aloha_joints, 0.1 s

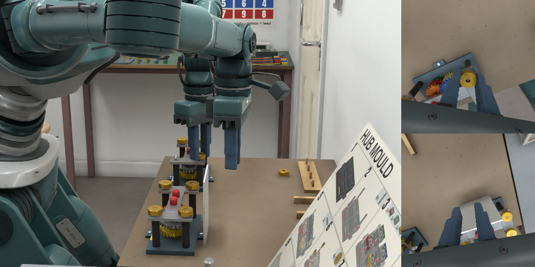R joints 101 58 -110 124 -91 78 -97, 370 -224 150, 0 0 -100, -30 -96 0, 21. L joints 95 15 -114 114 -95 67 -127, 327 12 87, 0 -1 -100, -73 -68 0, 23. Torso joints 397. Base. Camera 248 -1188 485, 6 96 -28, 100 -7 -1
[1.661, 0.253, -1.987, 1.994, -1.656, 1.169, -2.224, 0.21, 1.761, 1.010, -1.913, 2.166, -1.591, 1.368, -1.701, 0.19, 0.397, 0.000, 0.000, 0.000]

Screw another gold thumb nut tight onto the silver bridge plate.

[1.673, 0.244, -1.996, 1.998, -1.656, 1.166, -2.674, 0.00, 1.763, 1.010, -1.911, 2.167, -1.589, 1.369, -1.701, 0.19, 0.397, 0.000, 0.000, 0.000]
